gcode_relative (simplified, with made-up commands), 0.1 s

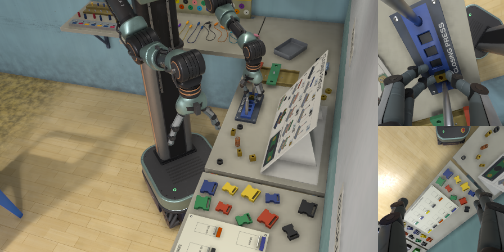R 619 -172 322, 0 0 -100, 0 100 0, 126, tips 0 -75 146, 12 74 147, -12 74 147. L 271 258 41, -1 -1 -100, -93 -37 1, 23, tips 0 17 145, 12 -32 146, -12 -16 146. Base. Camera 1375 -484 1102, -68 27 -68, 43 90 -8

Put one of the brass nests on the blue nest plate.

T2 G91 G1 X0.0 Y0.0 Z0.0 A0.0 B0.0 C0.0 S9.7
T2 M100 (thumb) 0.0 -1.0 0.0
T2 M100 (middle) 0.0 1.0 0.0
